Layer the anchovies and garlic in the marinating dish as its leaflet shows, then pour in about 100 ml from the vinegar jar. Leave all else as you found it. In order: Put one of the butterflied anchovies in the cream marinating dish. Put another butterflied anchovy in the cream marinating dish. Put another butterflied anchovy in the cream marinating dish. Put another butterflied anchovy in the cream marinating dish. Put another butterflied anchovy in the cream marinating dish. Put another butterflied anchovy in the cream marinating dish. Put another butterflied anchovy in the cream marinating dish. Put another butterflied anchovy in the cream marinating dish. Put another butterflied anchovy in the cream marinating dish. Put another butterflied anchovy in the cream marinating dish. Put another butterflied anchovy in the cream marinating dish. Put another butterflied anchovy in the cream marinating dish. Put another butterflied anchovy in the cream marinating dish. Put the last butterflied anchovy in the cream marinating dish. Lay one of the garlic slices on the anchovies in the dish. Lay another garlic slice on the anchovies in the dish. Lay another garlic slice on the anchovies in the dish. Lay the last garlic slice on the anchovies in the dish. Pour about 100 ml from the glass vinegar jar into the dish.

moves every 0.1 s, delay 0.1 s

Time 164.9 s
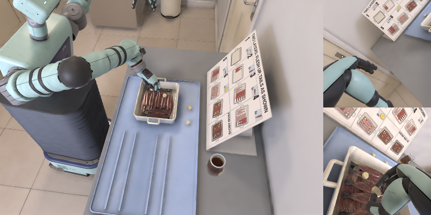C554 R483692417502600498580497440007t515525590i515552592m505537558e430618371 L472649506500600500402500520080t513510603i518411604m503410605e408630568

hold
R499501500
R499504500
R499509499
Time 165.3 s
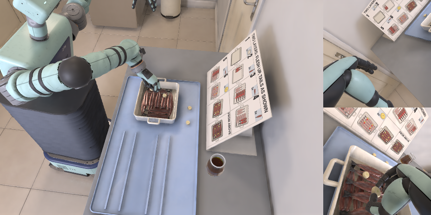C554 R483693417502600498580498440007t515525590i515552592m505537558e430618371 L472649506500600500402500520080t513510603i518411604m503410605e408630568

R499513499
R499514499
R499514499
R499510500
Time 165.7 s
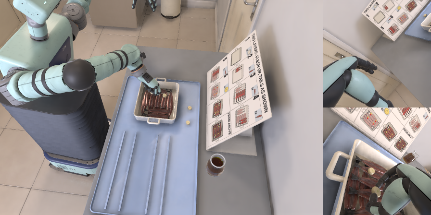C554 R483699417502600498580498440007t515525590i515552592m505537558e432621371 L472649506500600500402500520080t513510603i518411604m503410605e408630568

R499505500
R499502499
hold
hold
